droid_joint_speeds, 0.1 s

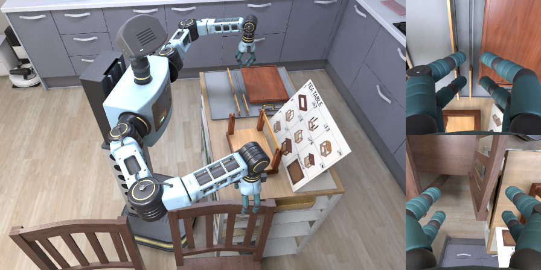R joints 106 56 -94 94 -81 98 105, 496 -280 221, 0 0 -100, -40 92 0, 79, tips 19 -48 131, 19 47 131, -19 48 131, -19 -48 132. L joints 108 95 -98 94 -90 101 20, 374 540 177, -2 -1 -100, 94 35 -2, 18, tips 19 17 131, 19 -17 131, -19 -17 131, -19 17 131. Torso joints 677. Base. Camera 475 -772 1076, -16 64 -75, 97 24 0

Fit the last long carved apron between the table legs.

[0.00, -0.01, 0.00, -0.01, 0.00, 0.00, 0.00, 0.29, 0.000, 0.000, 0.000, 0.000, 0.000, 0.000, 0.000, 0.000, 0.000, 0.000, 0.000, 0.000, 0.17, 0.52, -0.61, 0.18, -0.24, -0.43, -0.30, 0.84, 0.000, 0.000, 0.000, 0.000, 0.000, 0.000, 0.000, 0.000, 0.000, 0.000, 0.000, 0.000, 0.000, 0.000, 0.000, 0.00]
